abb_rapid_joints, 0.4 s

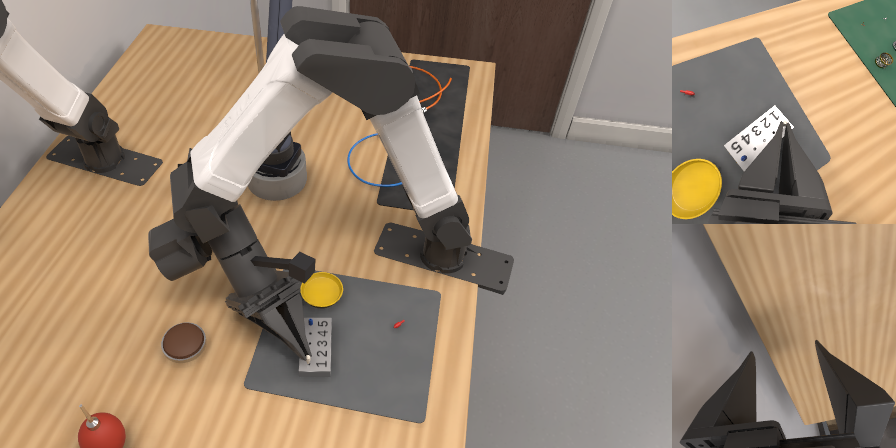R joints 0 25 73 82 88 -2, 398 -298 127, 1 3 -100, -3 100 3, 75. L joints 55 23 116 63 127 -57, 303 179 38, 32 58 -75, 87 -49 -1, 5. Camera 662 368 719, -62 -25 -74, -36 93 -1
T_ROB_R: MoveAbsJ [-0.2,24.6,73.1,81.9,88.5,-1.6], vmax, fine, tool0;
T_ROB_R: g_MoveTo 75.0;
T_ROB_L: MoveAbsJ [55.4,22.5,115.9,63.1,126.5,-57.3], vmax, fine, tool0;
T_ROB_L: g_MoveTo 4.8;

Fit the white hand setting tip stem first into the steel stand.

T_ROB_L: MoveAbsJ [55.4,22.6,116.3,62.6,126.5,-57.3], vmax, fine, tool0;
T_ROB_L: g_MoveTo 0.0;
